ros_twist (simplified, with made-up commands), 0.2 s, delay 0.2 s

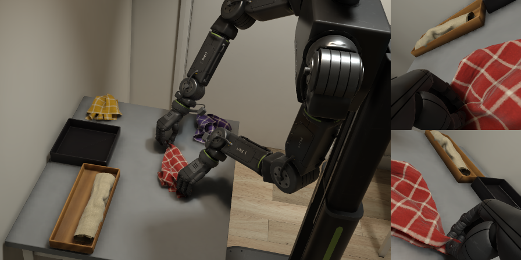R 444 -138 34, -11 14 -98, 79 61 0, 0, tips 14 37 102, 18 48 104, 3 49 104, -11 45 102, -23 46 92. L 356 28 12, 5 -1 -100, -77 -64 -3, 0, tips 13 -36 102, 18 -48 104, 3 -49 104, -11 -47 102, -23 -49 92. Base. Camera 286 1093 1111, 5 -78 -63, -98 -15 11

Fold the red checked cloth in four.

right_twist: {linear: {x: 0.000, y: 0.000, z: 0.000}, angular: {x: 0.00, y: 0.00, z: 0.00}}
right_gripper: {position: 0.000}
right_thumb: {thumb_x: 0.000, thumb_y: 0.000, thumb_z: 0.000}
right_index: {index_x: 0.000, index_y: 0.000, index_z: 0.000}
right_middle: {middle_x: 0.000, middle_y: 0.000, middle_z: 0.000}
right_ring: {ring_x: 0.000, ring_y: 0.000, ring_z: 0.000}
right_little: {little_x: 0.000, little_y: 0.000, little_z: 0.000}
left_twist: {linear: {x: -0.005, y: -0.002, z: 0.000}, angular: {x: 0.00, y: 0.00, z: 0.00}}
left_gripper: {position: 0.000}
left_thumb: {thumb_x: 0.004, thumb_y: -0.006, thumb_z: -0.003}
left_index: {index_x: 0.000, index_y: 0.000, index_z: 0.000}
left_middle: {middle_x: 0.000, middle_y: 0.000, middle_z: 0.000}
left_ring: {ring_x: 0.000, ring_y: 0.000, ring_z: 0.000}
left_little: {little_x: 0.000, little_y: 0.007, little_z: 0.000}
cmd_vel: {linear: {x: 0.000, y: 0.000}, angular: {z: 0.00}}
